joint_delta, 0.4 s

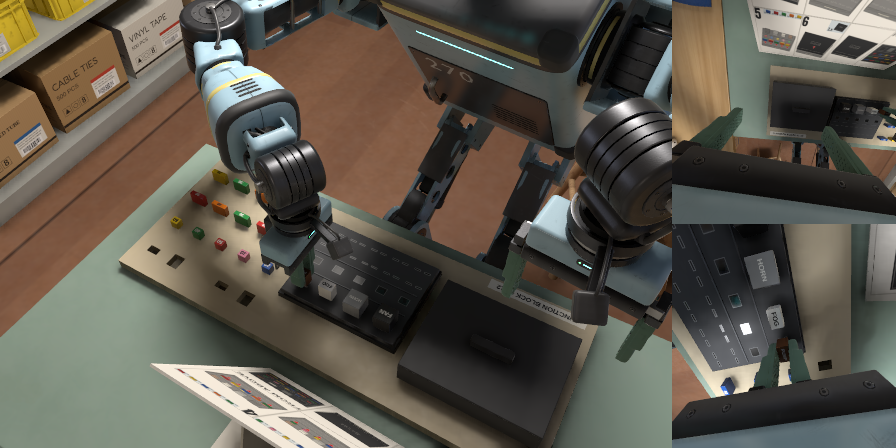R joints 126 13 -93 81 92 -87 -29, 556 -27 60, 0 0 -100, 99 12 0, 14. L joints 154 47 -97 80 108 -108 35, 554 332 286, 0 0 -100, 0 -100 0, 110. Torso joints 295. Camera 941 368 819, -49 -42 -76, -61 79 -3

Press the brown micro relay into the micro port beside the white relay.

R488499495497491508498486 L499498500496500500498500
